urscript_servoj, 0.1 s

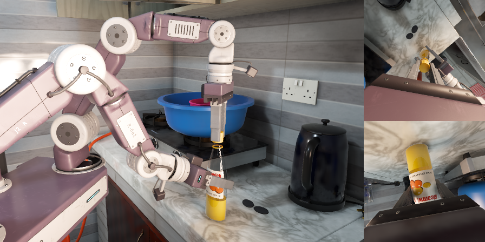R joints -48 44 111 0 -40 0, 460 255 1033, 61 67 -42, -74 67 0, 67. L joints 8 23 74 0 83 160, 452 246 1168, 0 0 -100, -20 -98 0, 28. Torso joints 709. Camera 529 -519 1393, -22 95 -24, 97 23 0
servoj([-0.8347, 0.7671, 1.9421, -0.0020, -0.7037, -0.0026]) # right
rq_move(101) # right
servoj([0.1445, 0.4019, 1.2852, 0.0004, 1.4573, 2.8003]) # left
rq_move(189) # left
set_torso([0.709])

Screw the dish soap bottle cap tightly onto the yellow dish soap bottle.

servoj([-0.8343, 0.7680, 1.9418, -0.0023, -0.7047, -0.0026]) # right
rq_move(124) # right
servoj([0.1445, 0.4007, 1.3069, 0.0004, 1.4351, 2.8003]) # left
rq_move(255) # left
